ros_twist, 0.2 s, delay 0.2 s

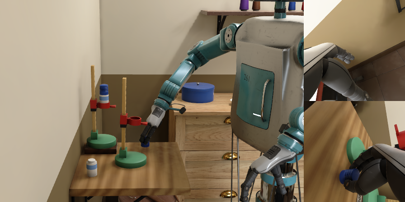R 396 -332 50, 32 -24 -91, 60 80 0, 26, tips 16 29 123, 21 68 125, 4 71 125. L 290 329 109, -5 0 -100, -100 0 5, 96, tips 15 12 123, 21 -106 124, 4 -106 125. Base. Camera 890 1170 610, -31 -92 -25, -95 32 1

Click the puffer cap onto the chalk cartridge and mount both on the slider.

right_twist: {linear: {x: 0.000, y: -0.001, z: 0.013}, angular: {x: 0.00, y: 0.00, z: 0.00}}
right_gripper: {position: 0.010}
right_thumb: {thumb_x: 0.005, thumb_y: 0.016, thumb_z: -0.010}
right_index: {index_x: 0.004, index_y: -0.014, index_z: -0.006}
right_middle: {middle_x: 0.000, middle_y: -0.005, middle_z: -0.005}
left_twist: {linear: {x: 0.000, y: 0.000, z: 0.000}, angular: {x: 0.00, y: 0.00, z: 0.00}}
left_gripper: {position: 0.096}
left_thumb: {thumb_x: 0.000, thumb_y: 0.000, thumb_z: 0.000}
left_index: {index_x: 0.000, index_y: 0.000, index_z: 0.000}
left_middle: {middle_x: 0.000, middle_y: 0.000, middle_z: 0.000}
cmd_vel: {linear: {x: 0.000, y: 0.000}, angular: {z: 0.00}}
